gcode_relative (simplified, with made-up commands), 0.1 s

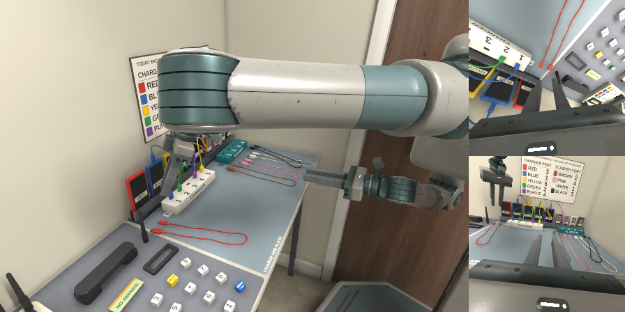R 371 133 113, 96 28 -10, 28 -96 1, 26. L 598 529 142, 19 36 -91, -89 46 -1, 27. Base. Camera 7 814 569, 64 -61 -46, -69 -72 -1

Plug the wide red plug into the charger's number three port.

T2 G91 G1 X-2.4 Y6.3 Z-15.4 A-0.1 B-0.1 C-3.4 S26.7
